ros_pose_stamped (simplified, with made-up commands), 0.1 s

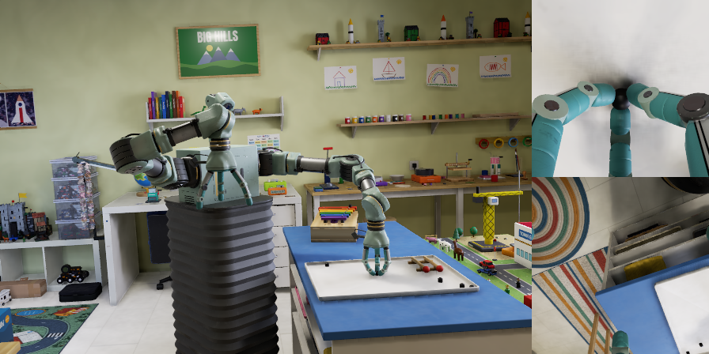R 443 -276 331, 0 0 -100, 0 100 0, 142, tips 0 -82 147, 71 41 147, -71 41 147. L 577 263 19, 0 0 -100, -56 83 0, 12, tips 0 15 146, 12 -7 146, -11 -6 146. Base. Camera 1637 -1097 557, -77 63 -11, 64 77 -5
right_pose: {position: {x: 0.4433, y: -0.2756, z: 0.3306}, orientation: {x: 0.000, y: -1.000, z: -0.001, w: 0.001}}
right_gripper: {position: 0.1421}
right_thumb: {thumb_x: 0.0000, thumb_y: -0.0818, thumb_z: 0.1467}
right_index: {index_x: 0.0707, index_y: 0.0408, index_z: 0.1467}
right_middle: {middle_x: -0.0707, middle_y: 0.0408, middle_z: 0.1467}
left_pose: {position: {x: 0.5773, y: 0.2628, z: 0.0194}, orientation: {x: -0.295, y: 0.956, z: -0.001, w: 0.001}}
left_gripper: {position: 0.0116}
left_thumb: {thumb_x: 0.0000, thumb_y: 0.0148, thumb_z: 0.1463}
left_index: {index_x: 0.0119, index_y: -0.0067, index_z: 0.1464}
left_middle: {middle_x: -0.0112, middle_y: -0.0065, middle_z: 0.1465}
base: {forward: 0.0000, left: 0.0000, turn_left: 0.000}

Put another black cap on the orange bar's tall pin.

right_pose: {position: {x: 0.4432, y: -0.2755, z: 0.3308}, orientation: {x: 0.000, y: -1.000, z: 0.000, w: 0.001}}
left_pose: {position: {x: 0.5773, y: 0.2628, z: 0.0190}, orientation: {x: -0.294, y: 0.956, z: -0.001, w: 0.000}}
left_gripper: {position: 0.0000}
left_thumb: {thumb_x: 0.0000, thumb_y: 0.0090, thumb_z: 0.1432}
left_index: {index_x: 0.0042, index_y: -0.0019, index_z: 0.1418}
left_middle: {middle_x: -0.0035, middle_y: -0.0016, middle_z: 0.1419}
base: {forward: -0.0001, left: 0.0001, turn_left: 0.000}
